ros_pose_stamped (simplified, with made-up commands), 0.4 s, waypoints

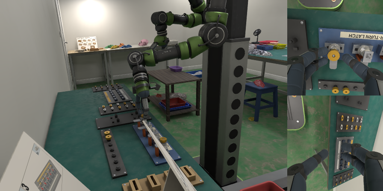R 224 -198 248, 47 7 -88, 87 12 48, 26, tips 0 -22 145, 12 21 147, -12 21 147. L 432 166 71, 0 -2 -100, 7 100 -2, 28, tips 0 23 145, 12 -22 147, -12 -22 146. Base. Camera 707 1006 450, -30 -90 -31, -94 33 -6
right_pose: {position: {x: 0.2243, y: -0.1983, z: 0.2484}, orientation: {x: 0.637, y: 0.730, z: 0.186, w: 0.162}}
right_gripper: {position: 0.0256}
right_thumb: {thumb_x: 0.0000, thumb_y: -0.0218, thumb_z: 0.1453}
right_index: {index_x: 0.0115, index_y: 0.0207, index_z: 0.1468}
right_middle: {middle_x: -0.0115, middle_y: 0.0211, middle_z: 0.1469}
left_pose: {position: {x: 0.4322, y: 0.1656, z: 0.0707}, orientation: {x: -0.033, y: -0.999, z: 0.009, w: 0.001}}
left_gripper: {position: 0.0280}
left_thumb: {thumb_x: 0.0000, thumb_y: 0.0230, thumb_z: 0.1454}
left_index: {index_x: 0.0115, index_y: -0.0224, index_z: 0.1469}
left_middle: {middle_x: -0.0115, middle_y: -0.0217, middle_z: 0.1464}
base: {forward: 0.0000, left: 0.0000, turn_left: 0.000}

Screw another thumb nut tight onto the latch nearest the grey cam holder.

right_pose: {position: {x: 0.2240, y: -0.1982, z: 0.2485}, orientation: {x: 0.637, y: 0.730, z: 0.186, w: 0.162}}
right_gripper: {position: 0.0249}
right_thumb: {thumb_x: 0.0000, thumb_y: -0.0210, thumb_z: 0.1452}
right_index: {index_x: 0.0115, index_y: 0.0204, index_z: 0.1467}
right_middle: {middle_x: -0.0115, middle_y: 0.0208, middle_z: 0.1469}
left_pose: {position: {x: 0.4321, y: 0.1653, z: 0.0705}, orientation: {x: -0.033, y: -0.999, z: 0.009, w: 0.002}}
left_gripper: {position: 0.0182}
left_thumb: {thumb_x: 0.0000, thumb_y: 0.0180, thumb_z: 0.1454}
left_index: {index_x: 0.0115, index_y: -0.0164, index_z: 0.1470}
left_middle: {middle_x: -0.0115, middle_y: -0.0177, middle_z: 0.1464}
base: {forward: 0.0000, left: 0.0000, turn_left: -0.001}
